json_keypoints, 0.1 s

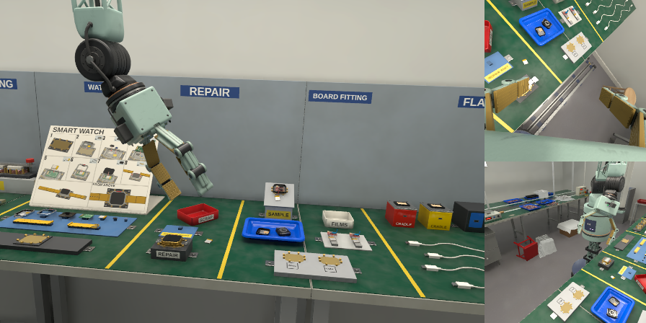R 569 285 191, 54 2 -84, 56 -75 35, 176. Base. Camera 750 -427 432, -9 97 -22, 99 10 4
{"arm": {"points": [504.1, 283.6, 291.6, 514.2, 358.8, 156.5, 624.4, 212.1, 225.2]}, "base": [0.0, 0.0, 0.000]}

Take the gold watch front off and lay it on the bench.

{"arm": {"points": [481.0, 308.2, 278.1, 498.8, 396.6, 152.2, 581.8, 224.4, 195.5]}, "base": [0.1, 0.0, 0.000]}
